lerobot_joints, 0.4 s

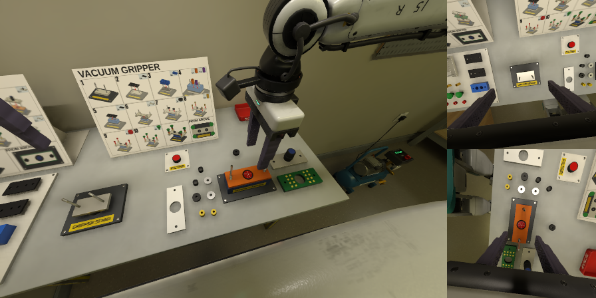R joints 125 43 -109 123 -66 82 -15, 349 -157 984, 0 -1 -100, 100 -1 0, 66. L joints 126 63 -99 103 112 -109 43, 401 331 1083, 0 0 -100, 0 -100 0, 128. Torso joints 323. Base. Head -14 51. Camera 144 -18 1286, 61 -15 -78, -24 -97 0
{"right_j1.pos": 125.0, "right_j2.pos": 42.6, "right_j3.pos": -109.3, "right_j4.pos": 123.3, "right_j5.pos": -65.9, "right_j6.pos": 81.8, "right_j7.pos": -15.1, "right_grip.pos": 51, "left_j1.pos": 126.1, "left_j2.pos": 62.7, "left_j3.pos": -99.0, "left_j4.pos": 103.0, "left_j5.pos": 111.7, "left_j6.pos": -108.8, "left_j7.pos": 42.6, "left_grip.pos": 100, "t1.pos": 322.6, "forward.pos": 0.0, "left.pos": 0.0, "turn_left.pos": 0.0, "pan.pos": -14.1, "tilt.pos": 51.0}

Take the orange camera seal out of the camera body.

{"right_j1.pos": 118.3, "right_j2.pos": 40.2, "right_j3.pos": -114.7, "right_j4.pos": 126.0, "right_j5.pos": -75.5, "right_j6.pos": 73.4, "right_j7.pos": -10.6, "right_grip.pos": 51, "left_j1.pos": 126.1, "left_j2.pos": 62.8, "left_j3.pos": -99.0, "left_j4.pos": 103.0, "left_j5.pos": 111.8, "left_j6.pos": -108.7, "left_j7.pos": 42.6, "left_grip.pos": 100, "t1.pos": 322.8, "forward.pos": 0.0, "left.pos": 0.0, "turn_left.pos": 0.0, "pan.pos": -14.2, "tilt.pos": 50.8}
